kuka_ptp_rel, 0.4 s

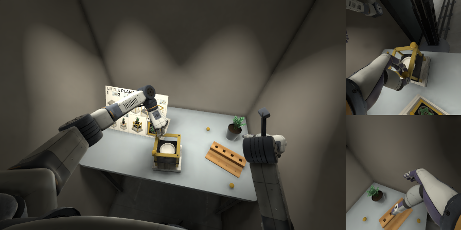R joints 6 13 -17 130 -32 -102 103, 498 -269 1161, 64 6 -76, 9 -100 0, 96, tips 15 -12 123, 21 106 124, 4 106 125, -13 107 122, -28 104 102. L joints 55 25 -61 54 92 -94 -111, 546 179 1007, 0 0 -100, 68 73 0, 15, tips 19 -31 124, 24 -62 125, 5 -59 125, -9 -42 57, -19 -36 59. Torso joints 938. Base. Camera 127 16 1647, 65 13 -75, 19 -98 0

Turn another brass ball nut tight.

R: PTP_REL {A1 -0.02, A2 -0.06, A3 -0.20, A4 0.16, A5 -0.23, A6 -0.15, A7 0.00}
L: PTP_REL {A1 5.19, A2 -7.94, A3 -7.62, A4 -9.16, A5 -6.86, A6 -11.15, A7 -27.44}
L: GRIP(0.2)
